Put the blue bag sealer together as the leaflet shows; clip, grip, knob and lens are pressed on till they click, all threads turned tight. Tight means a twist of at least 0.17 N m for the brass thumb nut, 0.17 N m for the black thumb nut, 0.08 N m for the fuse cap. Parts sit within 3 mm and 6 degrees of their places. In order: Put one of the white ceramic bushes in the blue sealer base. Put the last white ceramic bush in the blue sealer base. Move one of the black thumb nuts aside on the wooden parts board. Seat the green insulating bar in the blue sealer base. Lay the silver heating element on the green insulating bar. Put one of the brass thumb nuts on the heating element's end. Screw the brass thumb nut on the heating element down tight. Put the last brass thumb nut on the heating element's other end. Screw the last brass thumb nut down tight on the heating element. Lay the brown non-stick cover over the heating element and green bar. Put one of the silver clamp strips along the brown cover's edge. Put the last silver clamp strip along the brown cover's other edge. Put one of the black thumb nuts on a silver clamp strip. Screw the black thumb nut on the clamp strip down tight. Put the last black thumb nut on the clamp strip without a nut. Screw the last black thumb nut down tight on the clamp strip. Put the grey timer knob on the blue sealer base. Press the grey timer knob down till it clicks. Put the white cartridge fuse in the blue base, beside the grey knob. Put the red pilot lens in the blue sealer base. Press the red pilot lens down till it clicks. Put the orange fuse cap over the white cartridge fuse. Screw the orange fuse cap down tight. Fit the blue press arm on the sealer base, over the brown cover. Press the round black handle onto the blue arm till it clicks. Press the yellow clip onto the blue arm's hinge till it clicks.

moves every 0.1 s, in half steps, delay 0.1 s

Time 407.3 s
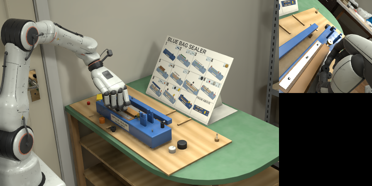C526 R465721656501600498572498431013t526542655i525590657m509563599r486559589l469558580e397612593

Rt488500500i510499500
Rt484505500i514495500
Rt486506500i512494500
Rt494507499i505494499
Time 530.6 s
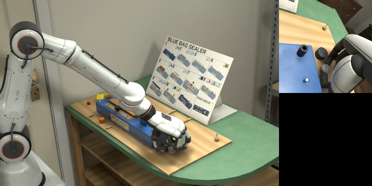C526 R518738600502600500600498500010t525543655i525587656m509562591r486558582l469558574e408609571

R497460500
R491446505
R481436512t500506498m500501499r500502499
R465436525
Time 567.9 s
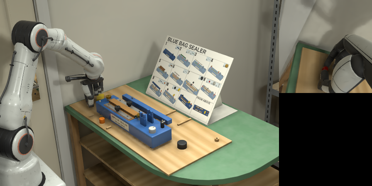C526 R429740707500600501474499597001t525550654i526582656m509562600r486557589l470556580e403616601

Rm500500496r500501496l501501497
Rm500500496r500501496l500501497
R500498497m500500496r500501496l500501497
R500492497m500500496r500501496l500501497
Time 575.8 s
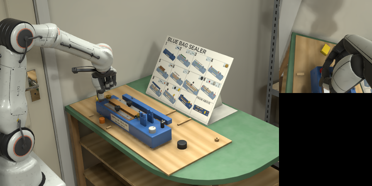C526 R445721683500600501487499599000t524556654i527573656m509562597r486558587l470557578e397608580

R500516497t501506497i501495497
R499518496t502515492i503487492
R499522496t504524487i505478487m500501498r499501497l500500498
R499522496t504525487i505478487m500500496r500501496l500501497
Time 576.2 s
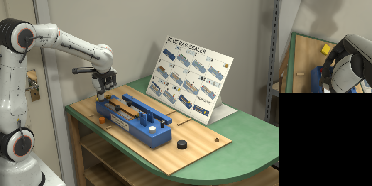C526 R445722683500600502487498599000t524557653i527573654m509562597r486558586l470557578e397608580

R500522497m500500496r500501496l500501497
Rm500500496r500501497l501501497
Rm500501497r499501497l500501497
Rm500501497r499502498
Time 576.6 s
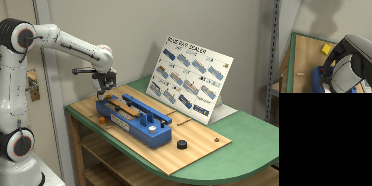C526 R445722683500600502487498599000t524557653i527572654m509562592r486559582l469558575e398608581

Rm500501498r499502498
R500518497
R499508496499500499500r500501499
R499498496
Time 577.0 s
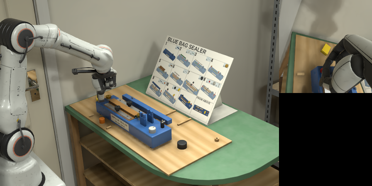C526 R445722683501600502487498599000t524558653i527572654m510564589r485561580l469559572e397608580

R500490497
R500484497
R499478499t504522487i504480487
R499482499t505524485i505478485
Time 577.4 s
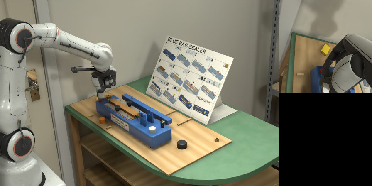C526 R445720683501600501487499599000t524558654i527572655m510564589r486561579l469559572e397608579

hold
hold
hold
R500494497t504520488i504482488m500500501r500500501l500500501
R500490497t502505495i501498495m500500503r500499502l501497503
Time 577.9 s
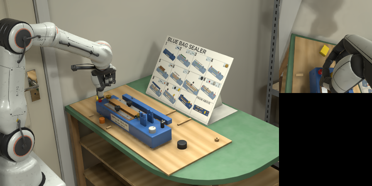C526 R445718683501600501487499599000t524558654i527572655m510564589r486561579l469559572e396608579

R500492497500502500500t500487500i498516501m499500508r500498507l502496507
R500496497500504500500t500479503i497523502m499498509r500497508l501497510
R499498496500508500500t499481503m500499507l501499508
R499498496500512500500t500490501r500500503l500501504
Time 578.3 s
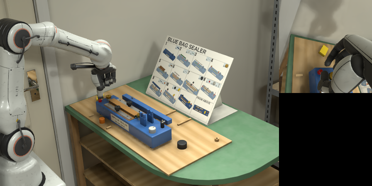C526 R445717683501600501489499599012t524543655i525591656m509562598r486558588l469555581e395608578

R499498493500518500500t500498499m500500507r500500503l501500502
R500498492501526499500r500500503
R500498489501534499500i500499500r500500503l501500501
R498498486500538500500r500499502
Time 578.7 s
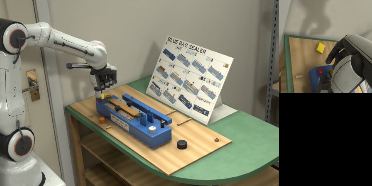C526 R445717681501600501510498600020t524538654i524596657m509562605r486558592l470555584e391606574

R500498486500538500500r500499502
R499498487499538499500t500501500
R500498489499534499500
R499498490500532497500
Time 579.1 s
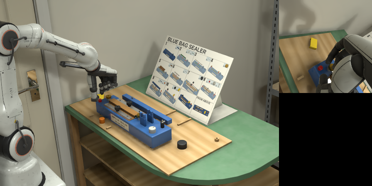C526 R445717679501600501537499593019t524539654i524595657m509562606r486557594l470555585e387606569

R500500489500530497500
R499500490500530500500
R502498490500530500500
R500498489499532499500
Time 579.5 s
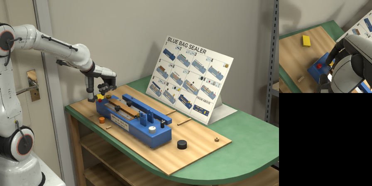C526 R445717677501600502557498582018t524539654i524595657m509562606r486557594l470555585e385605566

R500498489499534499500
R500500489499536499500
R502500487497540500500
R502500487500542500500
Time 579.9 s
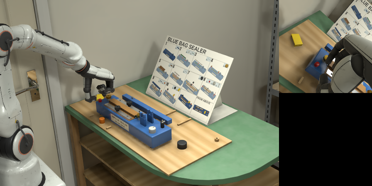C526 R445717675501600501574498567018t524539654i524595657m509562606r486557594l470555585e384605566

R502498487500542500500
R500498486499542499500
R500500486497544500500
R500502486497544500500
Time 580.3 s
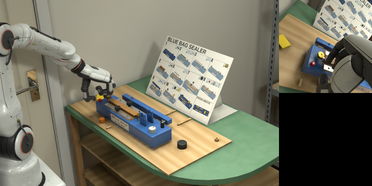C526 R445717673502600501592498540018t524539654i524595657m509562606r486557594l470555585e385605567

R502500484497544500500
R500500486497544500500
R500500486499544501500
R500502486499544501500
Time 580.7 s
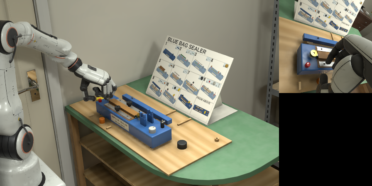C526 R446717670502600500600498508018t524539654i524595657m509562606r486557594l470555585e386606573

R500502483499544501500
R500500486497542500500
R500500486497544500500
R500500486499542501500
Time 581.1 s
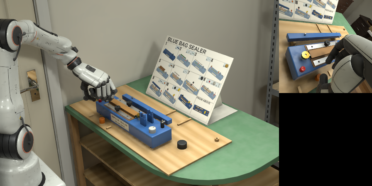C526 R446717667502600500597498475018t524539654i524595657m509562606r486557594l470555585e388607580

R499500484499542501500
R499500484499544501500
R500506486499542501500
R500510486499542501500
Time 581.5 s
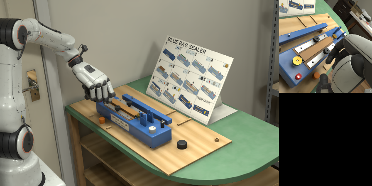C526 R446717664502600499582498442018t524539654i524595657m509562606r486557594l470555585e390610590

R502516487499536501500
R502524490499530501500
R500534492500524503500
R500540492501518501500
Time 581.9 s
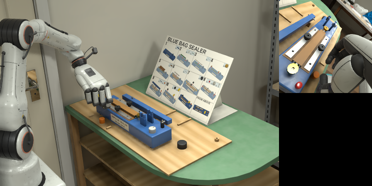C526 R446721663501600498567498426018t524539654i524595657m509562606r486557594l470555585e392612595

R500538494500510500500
R499532496
R500520497
R500512497
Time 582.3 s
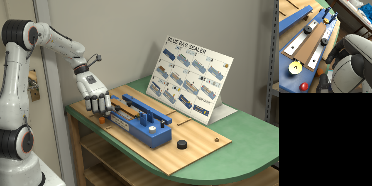C526 R446729662501600498562498421018t524539654i524595657m509562606r486557594l470555585e395614600

hold
R500500497
hold
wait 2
R500510497
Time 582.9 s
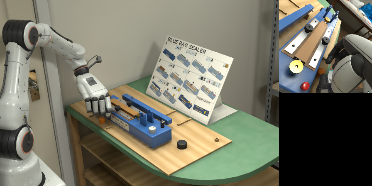C526 R446730662501600498562498421018t524539654i524595657m509562606r486557594l470555585e395615601

R500524497
R500528497
R500522497
R500516497
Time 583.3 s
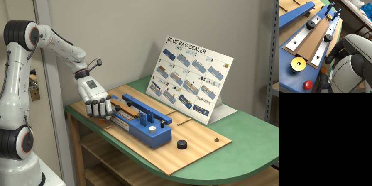C526 R446735662501600498562498421018t524539654i524595657m509562606r486557594l470555585e396616603

R500512497
R500508497
R500504497
R500502497
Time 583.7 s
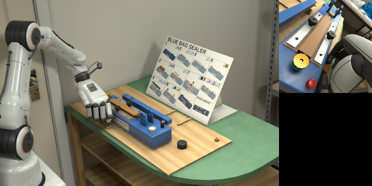C526 R446738662501600498562498421018t524539654i524595657m509562606r486557594l470555585e396617604

hold
hold
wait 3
R502498496
hold
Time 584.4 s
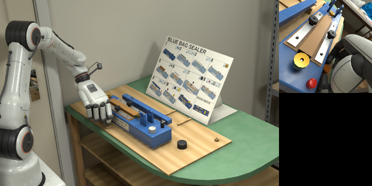C526 R446738662501600498562498421018t524539654i524595657m509562606r486557594l470555585e396617604

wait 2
Rt500504500i500496500
hold
Ri500495500
Rt501502500i501495500
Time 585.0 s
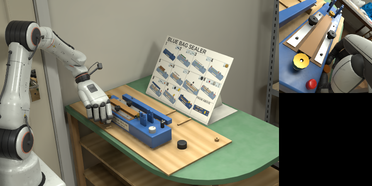C526 R447738662501600498562498421014t524542654i524592657m509562606r486557594l470555585e396616604

Ri501495500
Rt500502500i500495500
Rt500499500i500500499
Rt500500499i500498498m500500499r500500499l500500499
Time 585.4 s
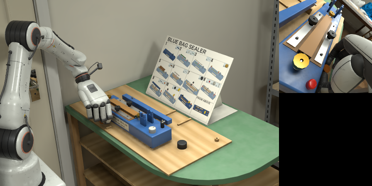C526 R447738662501600498562498421010t524544655i525587657m509562606r486557594l470555585e396616604

Rt501503499i501496498m500500496r500501496l500501497
Rt501505498i501494498m500499495r500500496l501500496
Rm500500495r500500496l501501496
Rt500506498i500495498m500500495r500500496l501501496
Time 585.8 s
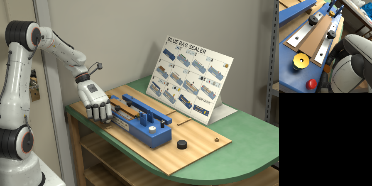C526 R447738662501600498562498421009t525544654i525586656m509562602r486558590l470556582e396616604

Rm500500496r500500496
Ri501495499m500500496r500501496l500501497
Rm500500496r500501496l500501497
R500494497m500500496r500501496l500501497
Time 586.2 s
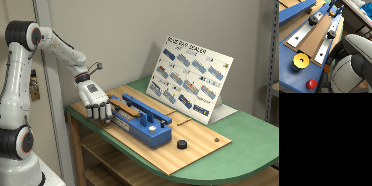C526 R447738662501600498562498421008t524544654i525586656m509562596r486557586l470557578e396616604

R500486497m500500496r499501496l500501497
R500470497
R500454497m500501497r499502498l500501498
R507440493500502500500
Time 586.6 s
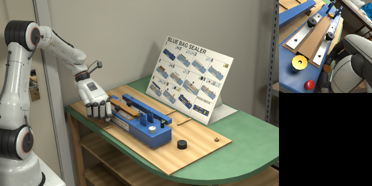C526 R447735662501600498562498422008t524544654i525586657m509562591r486559581l469559574e395616603

R519430485500506500500
R540424473500510500500
R560424459500514500500
R578432448500518500500
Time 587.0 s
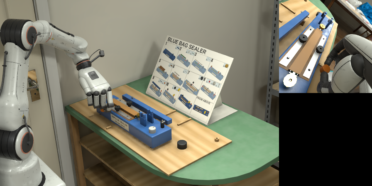C526 R453719658501600499558498418009t524544654i525586657m509563589r485560580l469559573e396612594

R588448441499520501500
R595464437497522500500
R596482436499524499500
R595494434499524499500
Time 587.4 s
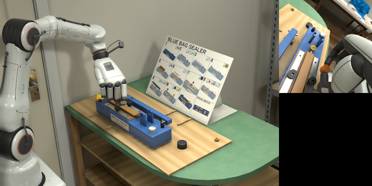C526 R469709647499600499547499412009t524544654i525586657m509563589r485560580l469559573e400612591

R596498433497522497500
R596498436497522497500
R593500439499522499500
R588500441500522497500
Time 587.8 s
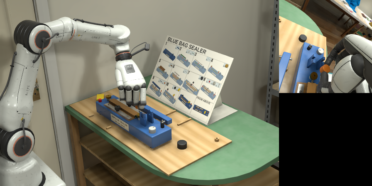C526 R490708634499600498531498405009t524544654i525586657m509563589r485560580l469559573e409614592

R581500445500520497500
R563506456499514499500
R542518468499508499500
R522526482500506497500
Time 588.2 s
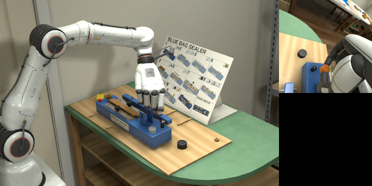C526 R507709623498600498517498401009t524544654i525586657m509563589r485560580l469559573e420619593

R507526493
R499518499
hold
hold
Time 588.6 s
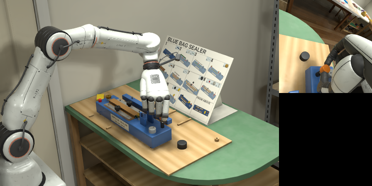C526 R510714621499600498514498401009t524544654i525586657m509563589r485560580l469559573e423621594

hold
hold
R500500500
R499502501499500499500t502505499m500501500r500501499
R497502500
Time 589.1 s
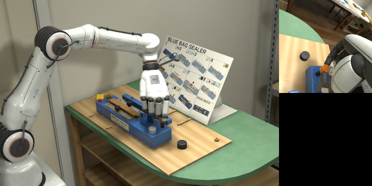C526 R511714621500600498514498401009t524544654i525586657m509563589r485560580l469559573e423621594

hold
hold
hold
R499502499
R499504499
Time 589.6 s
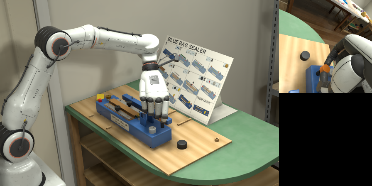C526 R510715621500600498514498401009t525544654i525586657m509564589r486561579l469559572e423621594

R499506499
hold
R499502499
hold
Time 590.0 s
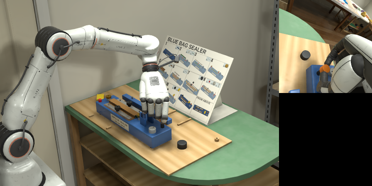C526 R510716621500600497514497401009t525544654i525586657m509564589r486561579l469559572e423621594

hold
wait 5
R497500500
R497504500501498501500
R499506499
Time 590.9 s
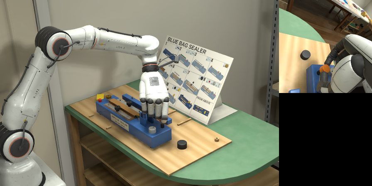C526 R510716621500600498514498401009t525544654i525586657m509564589r486561579l469559572e423621594

R500506497500500500500
R499506499
R499504499
hold
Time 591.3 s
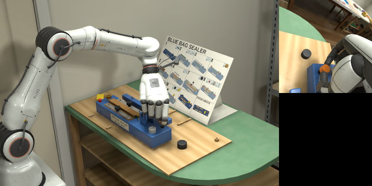C526 R510718621500600498515498401009t525545654i525586657m509564589r486561579l469559572e423621595

R499498499
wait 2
Rt500503499i500497499
Rt499500500i500499500
Rt500499500i500501500
Rt500498500i500502500
Rt501498500i500502500
Rt500497500i500503500
hold
Rt499500500i499503499m500499506r500497504l500500503
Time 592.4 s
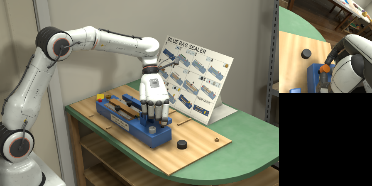C526 R510718621500600498515498401014t525542655i525589657m509564589r486561579l469559572e423621595

Rm500499508r500497509l501497507
Rm500500508r500497509l501498505
Rm500500508r500499503l501498507
Rm500499507r500500503l501499506
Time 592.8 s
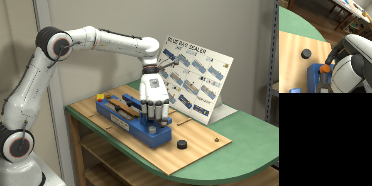C526 R510718621500600498515498401015t525541655i524592656m509563598r486557588l469557578e423621595

R500502500r500501505l501498504
R500508500m500500503l500500502
R499510499r500500503l500500501
R499508499
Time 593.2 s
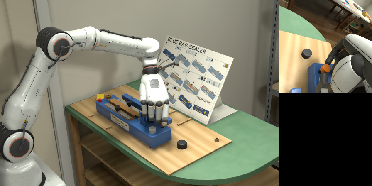C526 R510719621500600498515498401014t525541655i524592656m509562604r486558592l470555584e424622595

R499504499
R499502499
Rl501500500
hold
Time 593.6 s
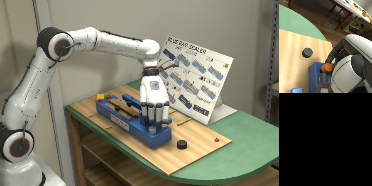C526 R510721621500600498515498401014t525541655i524592656m509562605r486557594l470556584e424622595

hold
Rt500505500i501495500
hold
Ri501495500
Rt500498500i499500500
Rt500500499i500498499m500500499r500500499l500500499
Rt500502498i500497498m500500495r500500496l500500496
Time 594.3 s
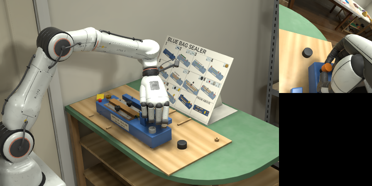C526 R510721621500600498515498401010t524544655i525589657m509562605r486557594l470556584e424622595

Rl501500496
Rt500503499i501496499m500500495r500500496l501501496
Rm500500496r500500496l501501496
Rm500500496r500501496
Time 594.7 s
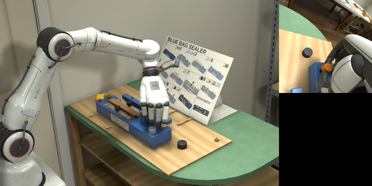C526 R510721621500600498515498401009t524545654i525587656m509562599r486557589l470556580e424622595

Rm500500496r500501496l500501497
Rm500500496r500501496l500501497
Rm500501496
Rr499502498l500501498
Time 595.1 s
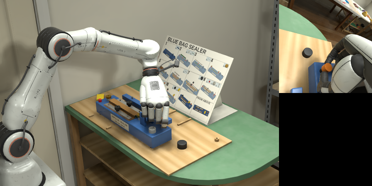C526 R510721621500600498515498401009t524545654i525587656m509563593r486558583l470558575e424622595

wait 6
Rt500501499i500499499m500500502r500500502l500500501
Rt500496500i500504500m500500503r500499503l500499502
Rt498495500i501505500m500500504r500499504l501499503
Rt493497500i506503500m500500504r500499503l501499503
